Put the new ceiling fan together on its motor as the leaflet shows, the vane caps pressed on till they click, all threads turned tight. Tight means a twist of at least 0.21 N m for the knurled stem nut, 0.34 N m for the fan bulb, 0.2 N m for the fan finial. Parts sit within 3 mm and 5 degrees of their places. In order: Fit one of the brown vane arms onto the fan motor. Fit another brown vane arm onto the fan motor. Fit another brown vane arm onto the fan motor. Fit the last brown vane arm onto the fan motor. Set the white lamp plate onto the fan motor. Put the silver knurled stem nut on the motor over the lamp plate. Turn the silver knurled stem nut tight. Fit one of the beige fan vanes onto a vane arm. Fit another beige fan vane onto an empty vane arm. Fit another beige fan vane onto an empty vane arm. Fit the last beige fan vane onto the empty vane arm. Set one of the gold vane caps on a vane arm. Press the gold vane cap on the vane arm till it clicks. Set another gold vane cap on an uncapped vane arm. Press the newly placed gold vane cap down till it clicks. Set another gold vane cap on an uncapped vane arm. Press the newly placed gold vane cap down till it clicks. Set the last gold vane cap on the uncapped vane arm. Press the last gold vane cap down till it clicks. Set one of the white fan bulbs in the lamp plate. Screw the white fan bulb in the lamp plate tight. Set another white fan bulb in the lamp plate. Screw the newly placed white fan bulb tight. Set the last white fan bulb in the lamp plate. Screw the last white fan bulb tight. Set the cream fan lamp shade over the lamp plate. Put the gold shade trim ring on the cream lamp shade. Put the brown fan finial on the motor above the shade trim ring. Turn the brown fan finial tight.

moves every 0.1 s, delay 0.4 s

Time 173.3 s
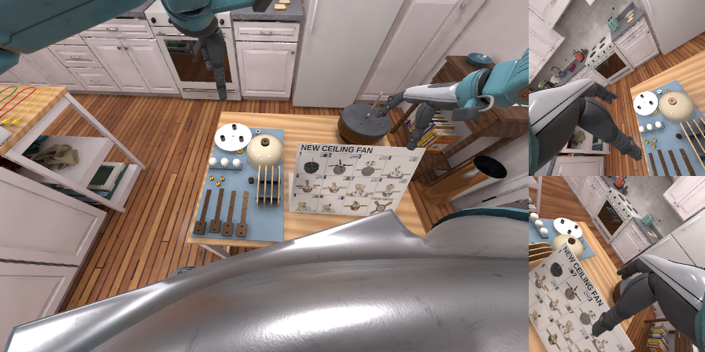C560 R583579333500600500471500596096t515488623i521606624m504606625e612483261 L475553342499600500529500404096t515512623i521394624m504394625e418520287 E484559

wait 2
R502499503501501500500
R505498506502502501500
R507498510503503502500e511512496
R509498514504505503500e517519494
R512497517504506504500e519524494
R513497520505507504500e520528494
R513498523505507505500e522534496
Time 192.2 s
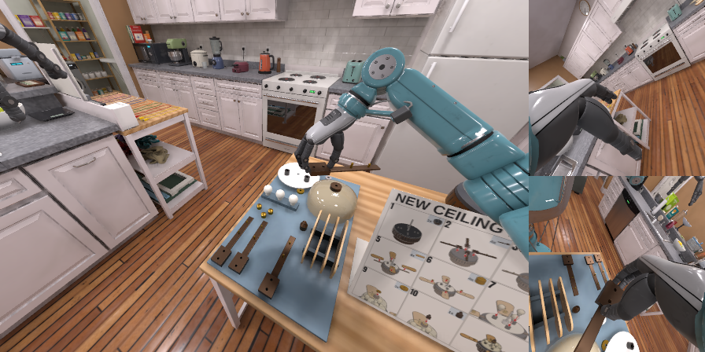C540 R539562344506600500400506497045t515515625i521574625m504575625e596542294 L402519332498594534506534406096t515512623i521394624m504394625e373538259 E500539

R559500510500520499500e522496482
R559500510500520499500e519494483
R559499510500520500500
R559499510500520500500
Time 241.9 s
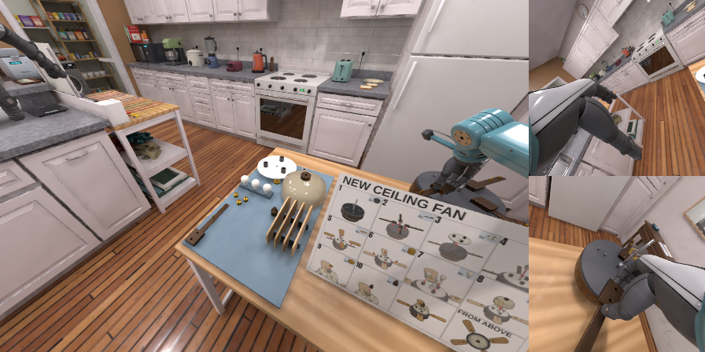C540 R641591354495600498595506530045t515517624i521576625m504577625e621545273 L402519332498594534506534406096t515512623i521394624m504394625e373538259 E500539

R504510501
hold
hold
hold
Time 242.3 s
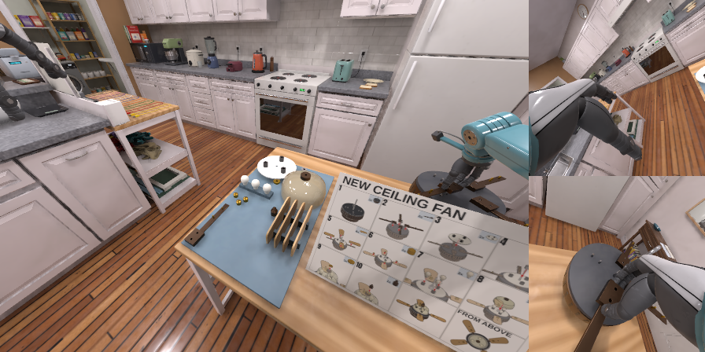C540 R651595357494600498595506530045t515517624i521576625m504577625e617545277 L402519331498594534506534406096t515512623i521394624m504394625e373538259 E500539

R500500500
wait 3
R500501500
R500503501499500500500
R500505501498501501500
R500505501
R499505501
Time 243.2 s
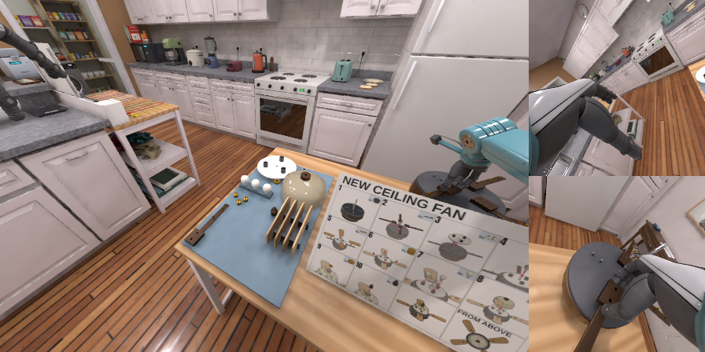C540 R652597357495600499595505530045t515517624i521576625m504577625e617547278 L402519332498594534506534406096t515512623i521394624m504394625e373538259 E500539

R500505500
R500506500
R500505500
R500505500
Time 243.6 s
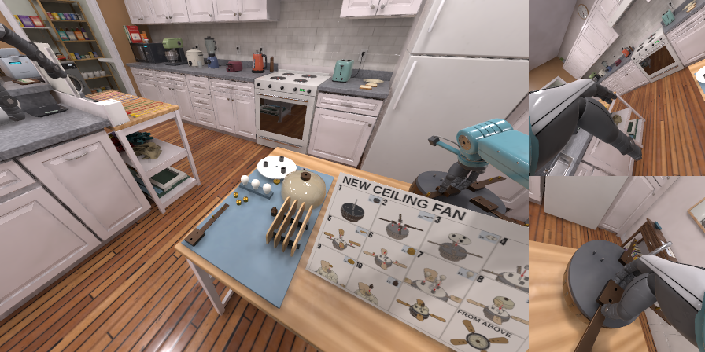C540 R652599358494600497595507529045t515517624i521576625m504577625e615547280 L402519332498594534506534406096t515512623i521394624m504394625e373538259 E500539

R500504500
R500504500
hold
hold
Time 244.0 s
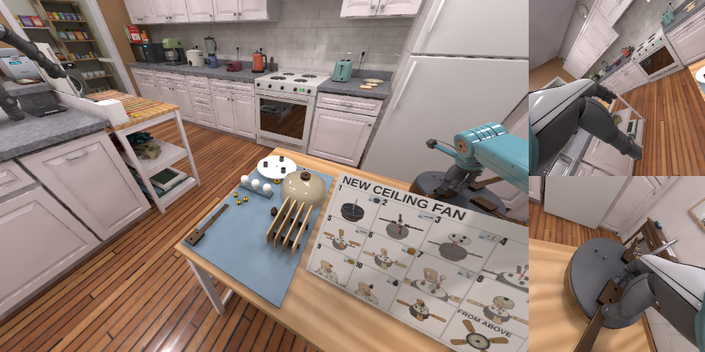C540 R652601358494600497595507529045t515517624i521576625m504577625e614549280 L402519332498594534506534406096t515512623i521394624m504394625e373538259 E500539

hold
hold
hold
R500500500500499500500
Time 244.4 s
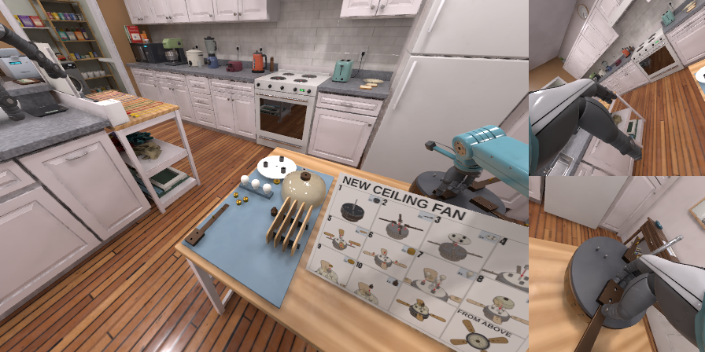C540 R652602358494600497595506529045t515517624i521576625m504577625e614549280 L402519332498594534506534406096t515512623i521394624m504394625e373538259 E500539

hold
R500499500
hold
R500500500
R500501500
Rt501523495
hold
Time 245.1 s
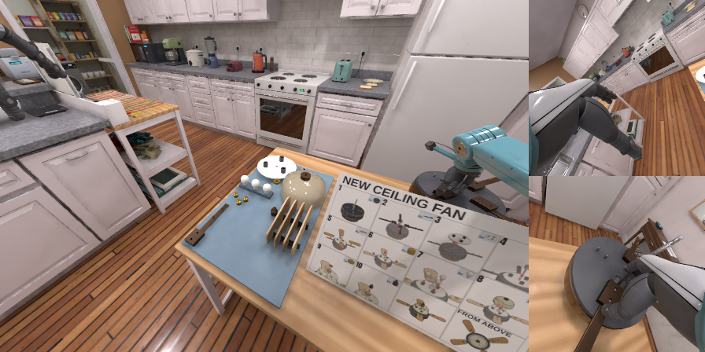C540 R652602358494600497595506530045t515517624i521576625m504577625e615549280 L402519332498594534506534406096t515512623i521394624m504394625e373538259 E500539

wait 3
Rt500512498i500492499m500496499 L503506500500504501500t500495501i500505501m500506500
Rt501500500i500499500m500499500 L506513500499509502500t500489501i500511501m500511500
Rt500499500i500501500m500501500 L510524500498516503500i500512501m500512500
R500500500t500499500i500502500m500502500 L514532501498522503500t500488500i500512500m500512500
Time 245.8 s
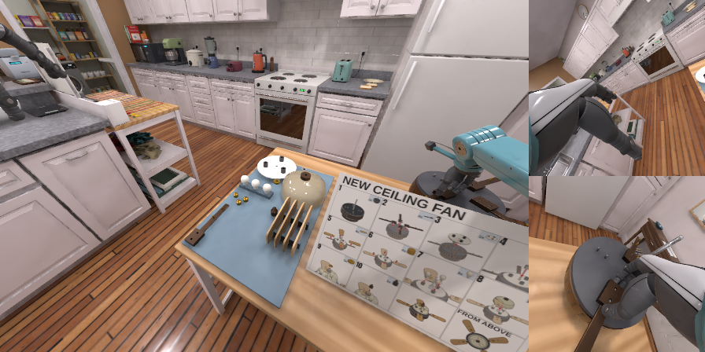C540 R652602358494600497595506530045t515517624i521576625m504577625e615549280 L402519332498594534506534406096t515512623i521394624m504394625e373538259 E500539

R500491500t500499500i500503500m500503500 L517538501497526504500t500488500i500511500m500512500
R498480499500499500500t500498500i500503500m500503500 L518540501497527505500t500487500i500511500m500512500
R490468496502493499500t500494500i500506500m500505500 L518541500497528505500t500492500i500504500m500503500
R481460492504488497500t500495500e525485471 L519541500497528504500t501475497i500515499m500508499
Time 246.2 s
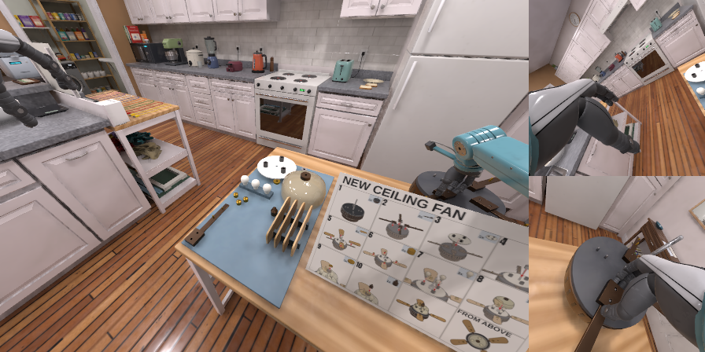C540 R652602358494600497595506530048t515514624i521577625m504578625e615549280 L405526332501595533488532406081t515502624i521406626m504405625e370542254 E500539

R474456487505484496500t500497500i500503500 L519541501497528504500t500498500i500502500m500503500
R469456486505481496500 L519542501497528505500t501483498i500513499m500509499
R467456486505479496500 L519542501497529505500t499510501i500495500m500500501
R467455486506479496500 L519541501497529505500
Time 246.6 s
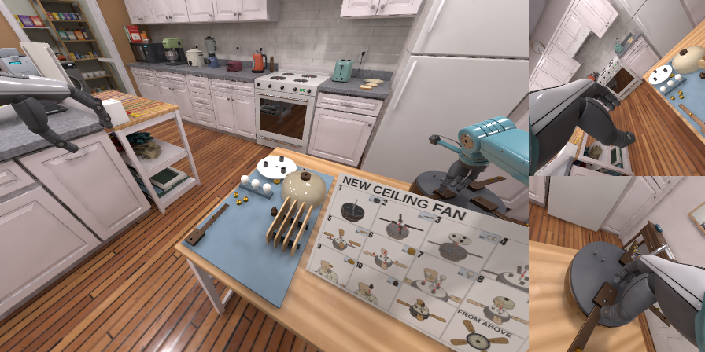C540 R649592357496600499593505537056t515511624i521582625m504582625e621544273 L413543332506596527450526417058t515489624i521417626m504415625e369547250 E500539

R467455485506479496500 L519541501497528505500
R467455485505479497500 L519542501497528505500t500505500m500498500
R468455486505479497500 L519542501497528505500
R468456486506479496500 L519542501497528505500e519514524
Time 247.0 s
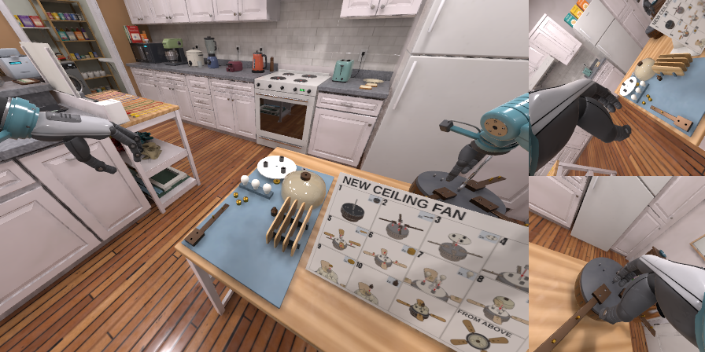C540 R636573351502600507579494561059t515509624i521584625m504584625e629540260 L421561332509598519419519444042t516479624i521424625m504421625e373555256 E500539

R467456486506479496500 L520541501498528505500
R467456486505479496500e503489493 L520541501498528505500
R468456486505479496500 L520541501497528505500
R469456486506480496500 L519541501497528505500
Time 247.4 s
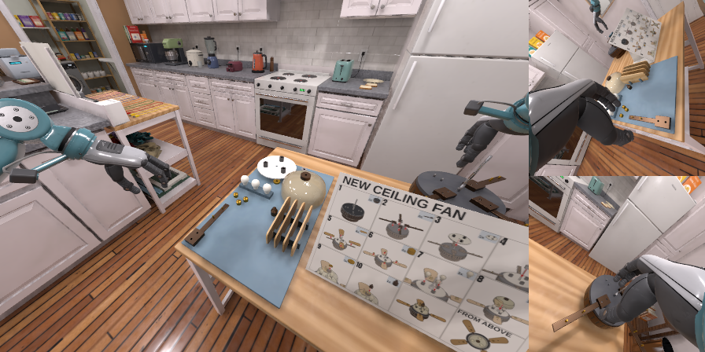C540 R624557346504599515560486579059t515509624i521584625m504584625e631538254 L429577332509599512403512477054t515487624i521419625m504419626e378561263 E500539

R470458487506481497500 L519540500498526505500
R472462488505482497500 L516537500498523505500
R479471491504486498500 L510531501499515503500
R486481494502491499500 L504524501
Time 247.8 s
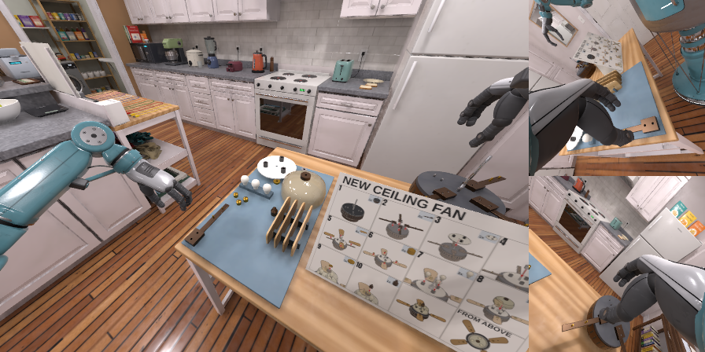C540 R609535339504596526528474592059t515509624i521584625m504584625e632533251 L438597332505600504403504523054t515488624i521419625m504418626e392568277 E500539

R493490497501495499500 L501514500
L500504500500500500500
hold
hold
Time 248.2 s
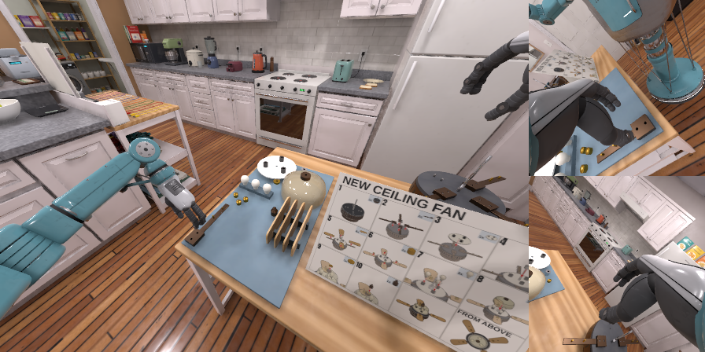C540 R598521335501594534506466594059t515509624i521584625m504584625e631530252 L443612332500600500413500549054t515488624i521419625m504418626e400572282 E500539

hold
hold
L500508500
L499517500
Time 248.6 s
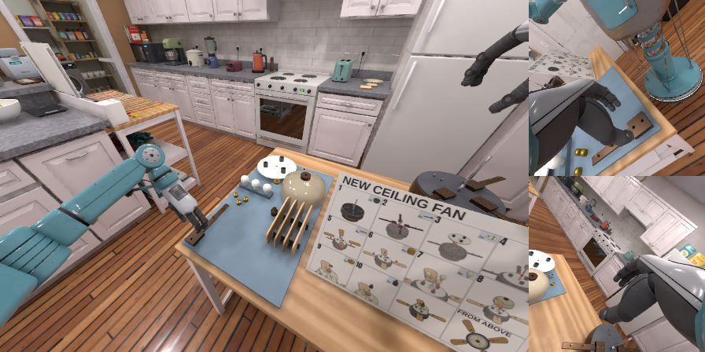C540 R597519334501594534502466594059t515509624i521584625m504584625e631530253 L443614332500600500413500549054t515488624i521419625m504418626e400572282 E500539

L499526499500500501500
L499530500
L500527500
L500520500
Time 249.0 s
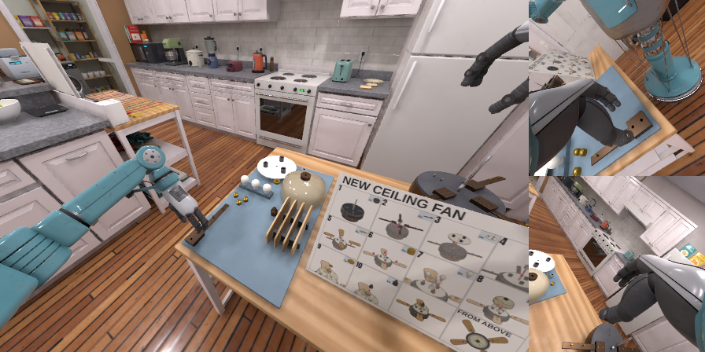C540 R597519335501594534503466594059t515509624i521584625m504584625e631530253 L443616332500600500413500549054t515488624i521419625m504418626e400573282 E500539

L500511500
hold
L500500500
hold
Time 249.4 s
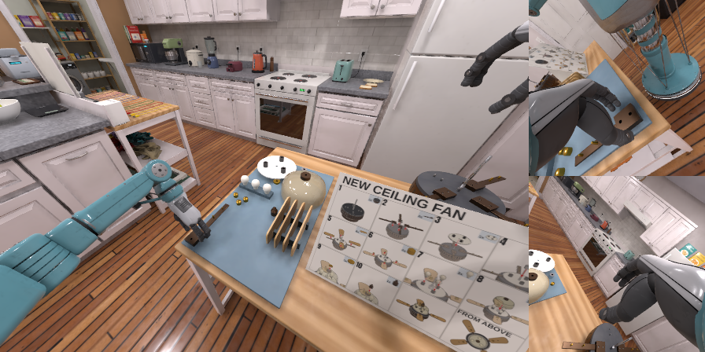C540 R597519335501594534503466594059t515509624i521584625m504584625e631530253 L443627332500600500413499549054t515488624i521419625m504418626e402576281 E500539

hold
L500500500500499500500t500496500i500503500m500503500
Lt500494500i500505500m500505500
Li500505500m500505500
Lt500495500i500505500m500505500
Lt500496500i500505500m500505500
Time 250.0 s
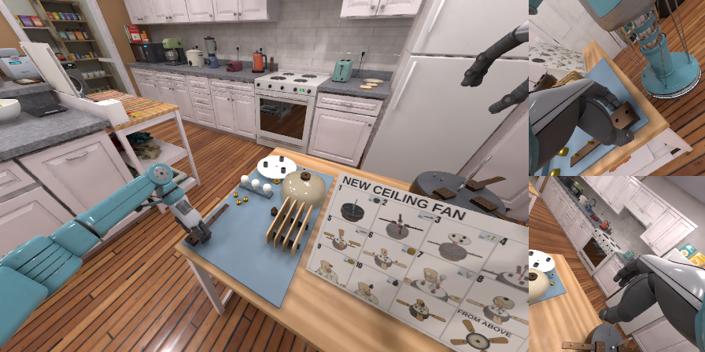C540 R597519335501594534503466594059t515509624i521584625m504584625e631530253 L443629332500600501413499549054t515488624i521419625m504418626e403577281 E500539

Li500505500m500506500
Lt500496500i500505500m500506500
Lt500501500i500502500m500501500
Lt501491498i500505499m500502499
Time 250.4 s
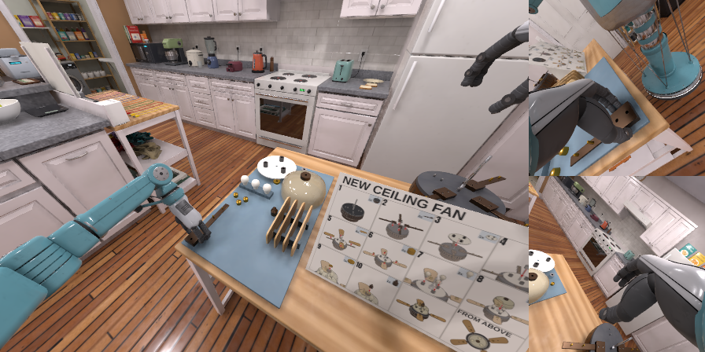C540 R597519335501594534503466594059t515509624i521584625m504584625e631530253 L443629332500600501412499548043t515482624i521424625m504424626e403578281 E500539

Lt501480496i500510498m500505498
Lt502473493i499515496m500508497
Lm500509497
Lt502474493i499517496m500511497
hold
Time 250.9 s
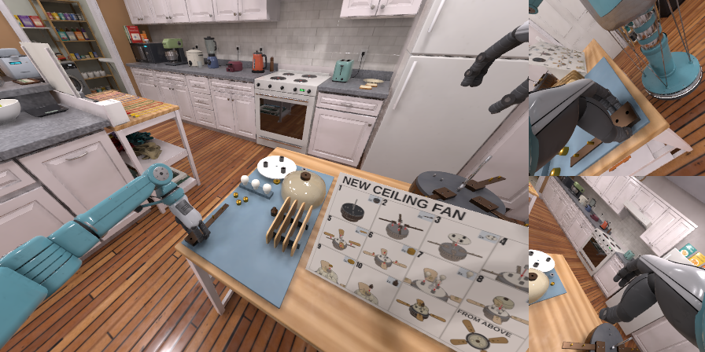C540 R597519335501594534503466594059t515509624i521584625m504584625e631530253 L443629332500600501412499548036t515480624i521429625m504428626e403578281 E500539

L500498500i500517495
L500490500
L499481501500498500500
L494478501500490500500
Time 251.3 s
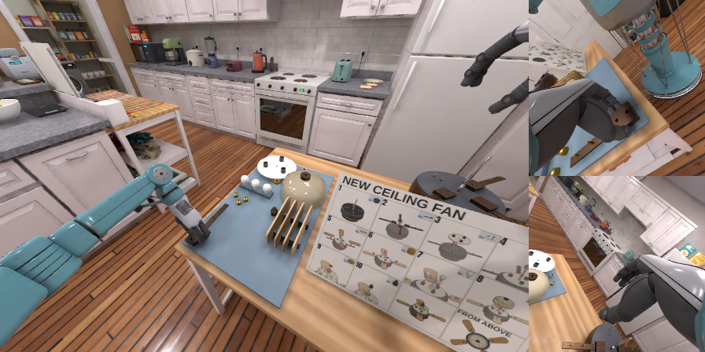C540 R597519335501594534503466594059t515509624i521584625m504584625e631530253 L443629332500600501412499548034t515478624i520429625m504429625e403578281 E500539

L488480500500481500500e477493487
L482484500500471500500
L479486501500465500500
L478488502500462499500
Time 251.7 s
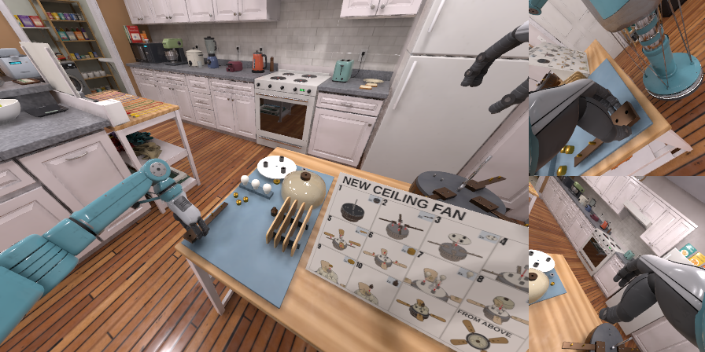C540 R597519335501594534503466594059t515509624i521584625m504584625e631530253 L442623332499600501410499543034t515479624i521430625m504429626e400576280 E500539

L477488502500462499500
L477488501500462500500
L478488501500462500500
L478488501500462500500
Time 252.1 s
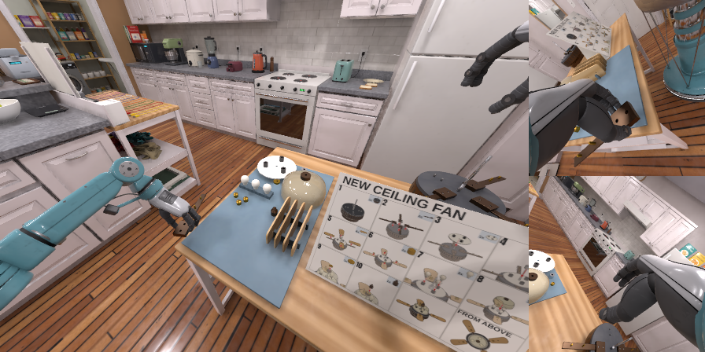C540 R597519335501594534503466594059t515509624i521584625m504584625e631530253 L434617333499600500400499496034t515479624i521430625m504429626e387574269 E500539

L477488502500461500500
L478488502500461500500
L478488501500462500500
L478488501500462500500
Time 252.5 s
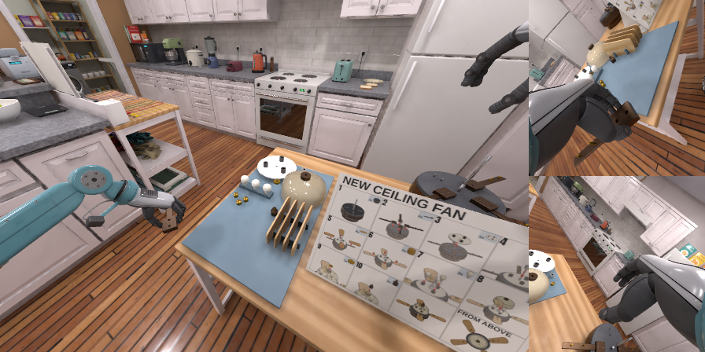C540 R597519335501594534503466594059t515509624i521584625m504584625e631530253 L424612333499600500418499443034t515479624i521430625m504429626e377570256 E500539

L478488501500461500500
L478488501500461500500
L478488502501461500500
L478488502501461500500
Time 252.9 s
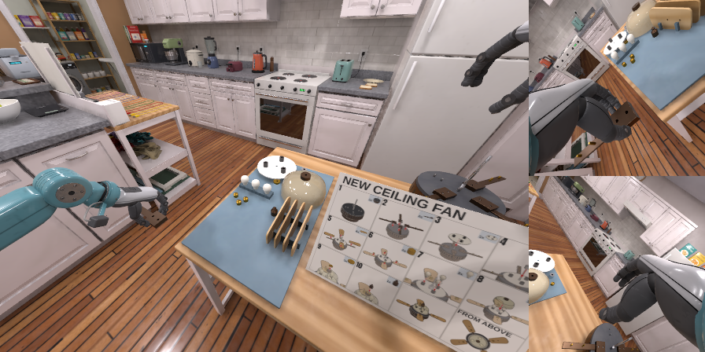C540 R597519335501594534503466594059t515509624i521584625m504584625e631530253 L414607334499600499461499408034t515479624i521430625m504429626e372564248 E500539

L478488502500462500500e504502511
L477488502500462500500
L478488501500461500500
L478488501499461500500
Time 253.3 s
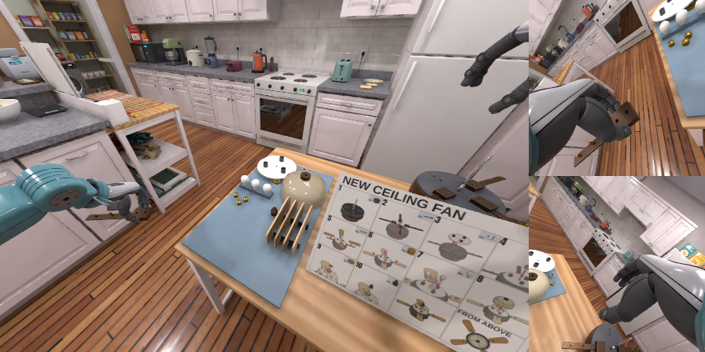C540 R597519335501594534503466594059t515509624i521584625m504584625e631530253 L405602334500600500517500401034t515479624i521430625m504429626e371563248 E500539

L478488501499461500500
L479489501499462501500
L479490501499463501500e514500525
L482490502500466500500e506479521
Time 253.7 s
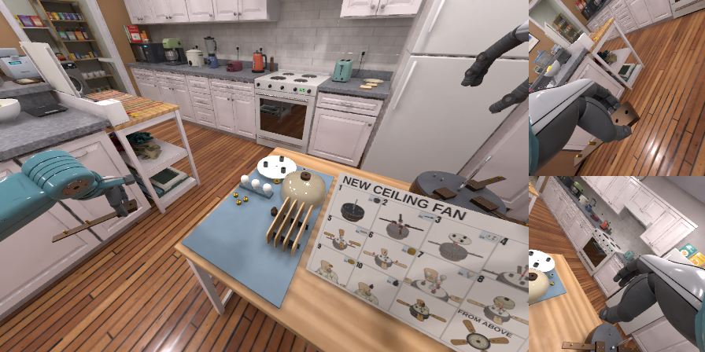C540 R597519334501594534503466594059t515509624i521584625m504584625e631530253 L395596335500600500567500426034t515479624i521430625m504429626e375565255 E500539

L484490502500469500500e499460518
L482490501499469501500e498451515
L480490501499466500500e504452518
L479489501500464500500e509457518
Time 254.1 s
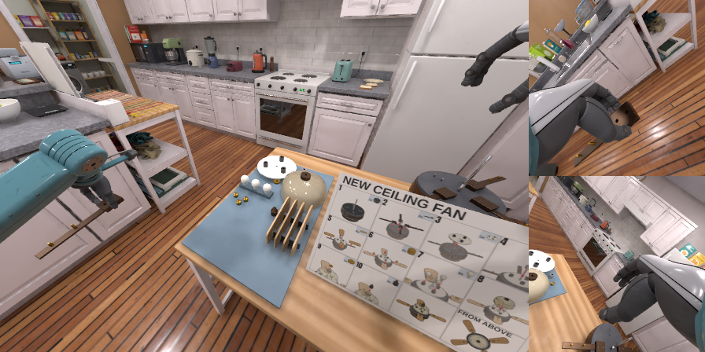C540 R597519334501594534503466594059t515509624i521584625m504584625e631530253 L387592335500600500594500466034t515479624i521430625m504429626e379566263 E500539

L479488501500465501500e513464517
L481489501500469501500e515473517
L487491501500477501500e513482512
L492495501500486501500e509491508
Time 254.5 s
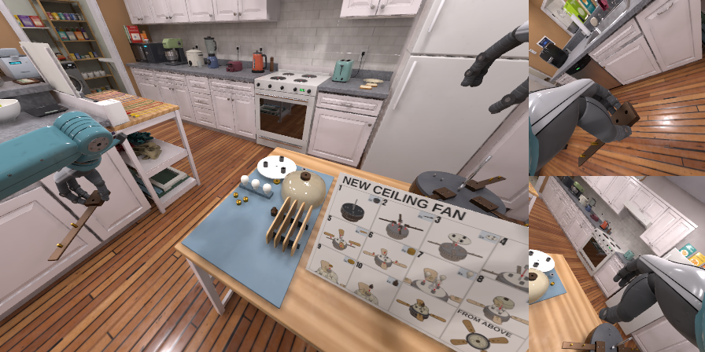C540 R597519334501594534503466594059t515509624i521584625m504584625e631530253 L378588336501600499598500520034t515479624i521430625m504429626e381544272 E500539

L497497500500494500500e504496504
L499499500
hold
hold
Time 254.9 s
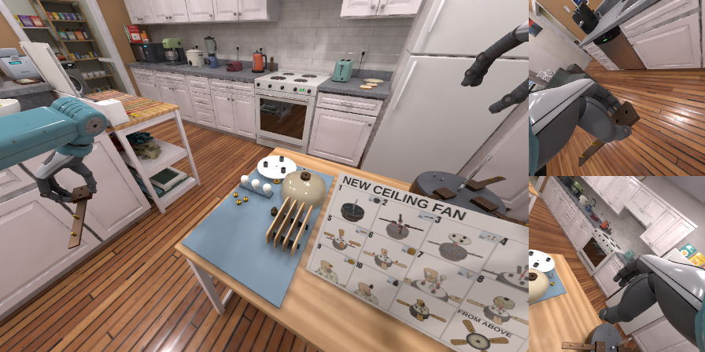C540 R597519335501594534503466594059t515509624i521584625m504584625e631530253 L372584336500600499586500552034t515479624i521430625m504429626e385536277 E500539

B500501500
Lt501473492i499516496 B501505499
B502512497
B503519494
B504526493
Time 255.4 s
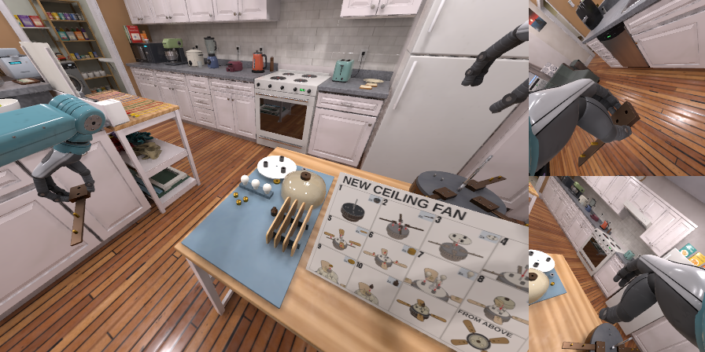C540 R597519334501594534503466594059t515509624i521584625m504584625e631530253 L372584336500600499584500554034t515479624i521430625m504429626e386535278 E500539

B505532491
B506538489
B507544488
B507549487
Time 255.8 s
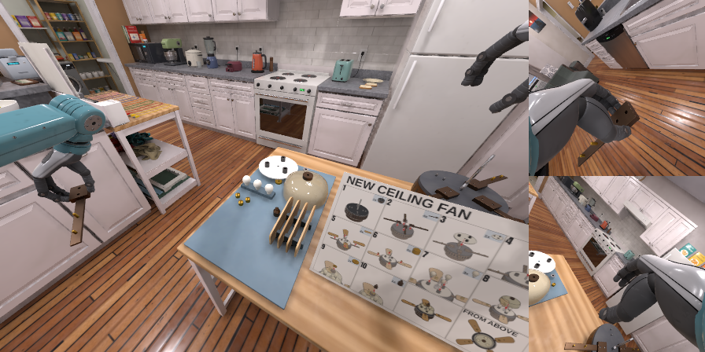C540 R597519334501594534503466594059t515509624i521584625m504584625e630530253 L372584336500600499584500554034t515478624i520430625m504429626e384535278 E500539

B508554485
B509558483
B510562482
B511564482
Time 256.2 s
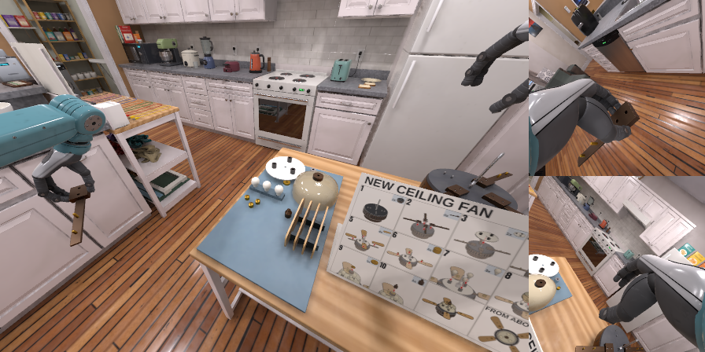C540 R597519334501594534503466594059t515509624i521584625m504584625e628530252 L372584336500600499584500554034t515478624i520430625m504429626e383535279 E500539

B511567482
B511568481
B511569480
B512570480
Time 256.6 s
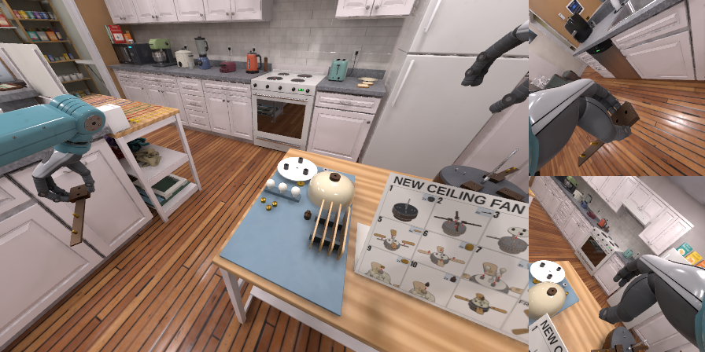C540 R597519334501594534503466594059t515509624i521584625m504584625e628530252 L372584336500600499584500554034t515478624i520430625m504429626e383535279 E500539

B512570481
B511568481
B510566481
B510564482
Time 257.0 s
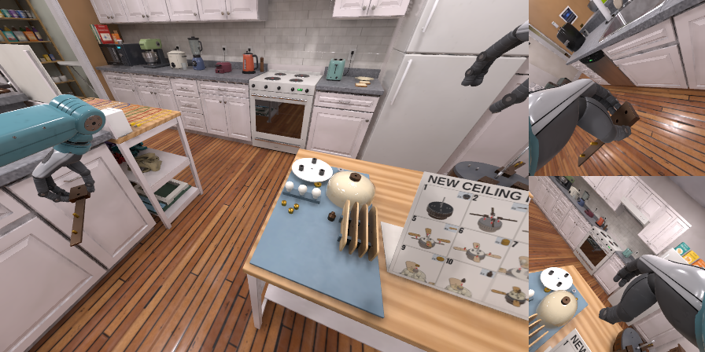C540 R597519334501594534503466594059t515509624i521584625m504584625e628530252 L372584336500600499584500554034t515478624i520430625m504429626e383535279 E500539

B510561483
B510558484
B509554485
B507548486
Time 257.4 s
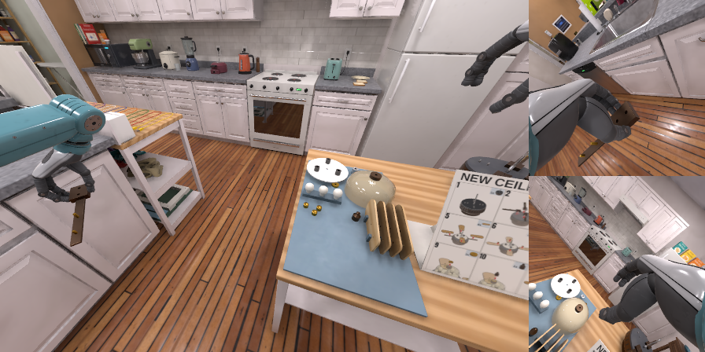C540 R597519334501594534503466594059t515509624i521584625m504584625e628530252 L372584336500600499584500554034t515478624i520430625m504429626e383535279 E500539

B506543488
B506537490
B505531491
B504525493
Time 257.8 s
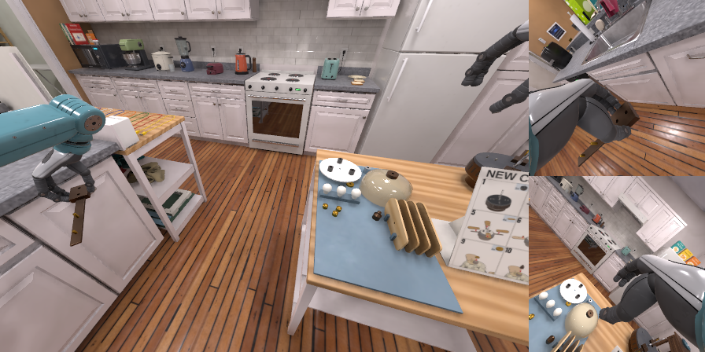C540 R597519334501594534503466594059t515509624i521584625m504584625e629530252 L372584336500600499584500554034t515478624i520430625m504429626e384535279 E500539

B503519495
B502512497
hold
B501503496
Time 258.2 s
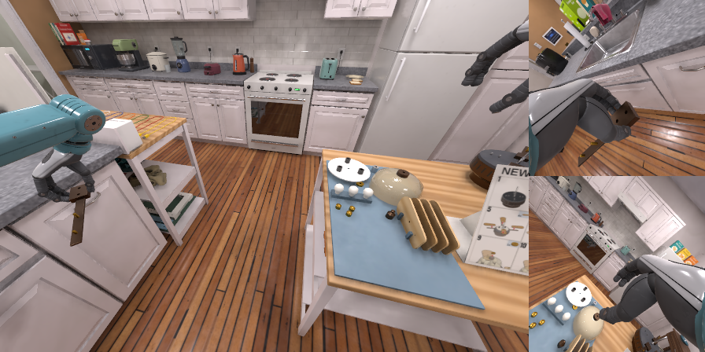C540 R597519334501594534503466594059t515509624i521584625m504584625e630530252 L372584336500600499584500554034t515478624i520430625m504429626e385535278 E500539

B504506490
B509512483
B513517476
B516522468
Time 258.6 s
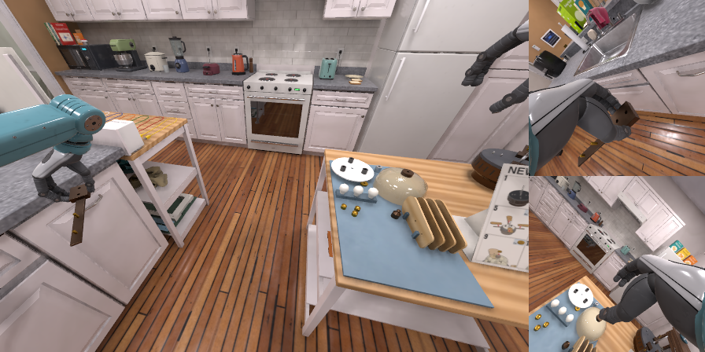C540 R597519334501594534503466594059t515509624i521584625m504584625e631530252 L372584336500600499584500554034t514478624i520429625m504429626e386535278 E500539

B519527461
B523531455
B526535449
B529538443
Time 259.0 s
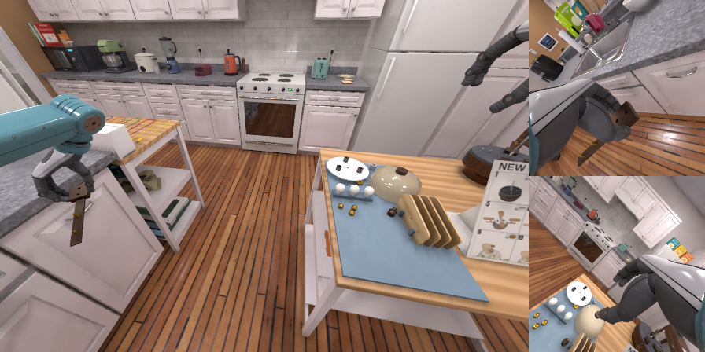C540 R597519334501594534503466594059t515509624i521584625m504584625e631530252 L372584336500600499584500554034t514478624i520429625m504429626e386535280 E500539

B532541438
B535544433
B537547429
B539549426
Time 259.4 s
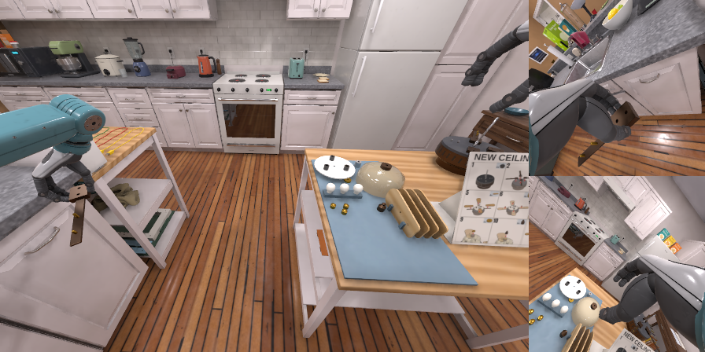C540 R597519334501594534503466594059t515509624i521584625m504584625e631530253 L372584336500600499584500554034t514478624i520429625m504429626e386535278 E500539

B541551423
B542552421
B543553419
B543553418
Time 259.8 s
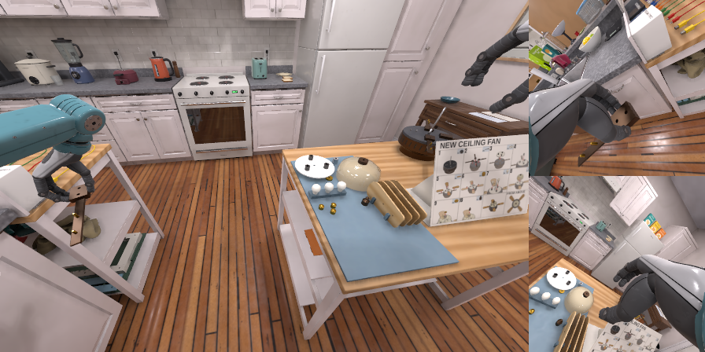C540 R597519334501594534503466594059t515509624i521584625m504584625e630530251 L372584336500600499584500554034t514478624i520429625m504429626e385535283 E500539

B543553418
B543553419
B542553420
B541552422
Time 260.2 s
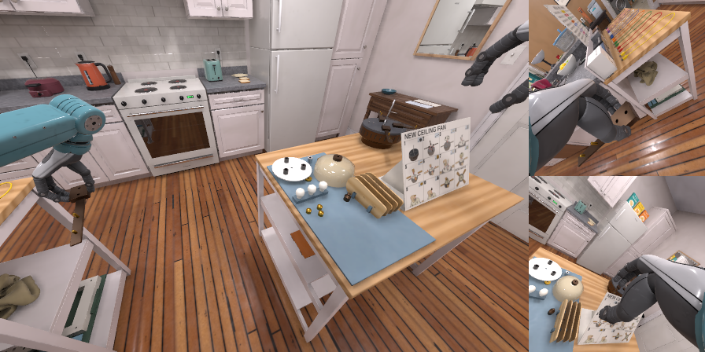C540 R597519334501594534503466594059t515509624i521584625m504584625e630530251 L372584336500600499584500554034t514478624i520429625m504429626e386535284 E500539

B540550424
B538548427
B536545431
B534542436
